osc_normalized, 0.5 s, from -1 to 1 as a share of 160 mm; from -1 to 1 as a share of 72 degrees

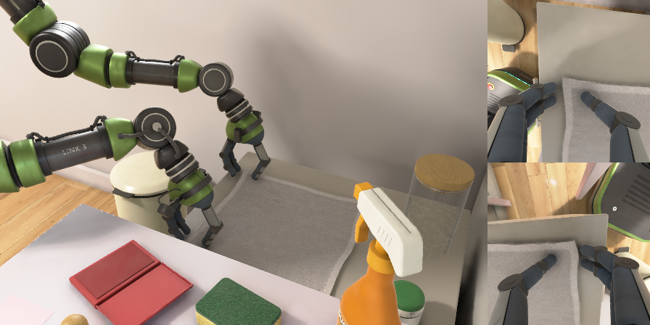R 327 -319 19, 0 0 -100, -48 88 0, 35, tips 0 -27 146, 12 26 146, -12 25 146. L 540 -190 19, 0 0 -100, 48 -88 0, 36, tips 0 27 145, 12 -26 146, -12 -26 146. Camera 21 -938 639, 47 69 -55, 82 -57 0

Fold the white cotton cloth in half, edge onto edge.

[0.001, -0.002, -0.011, 0.000, 0.000, 0.000, 0.44, 0.000, 0.000, 0.000, 0.000, 0.000, 0.000, 0.000, 0.000, 0.000, -0.002, 0.002, -0.030, 0.000, 0.000, 0.000, 0.42, 0.000, 0.006, 0.007, 0.000, 0.000, 0.000, 0.000, 0.000, 0.000]
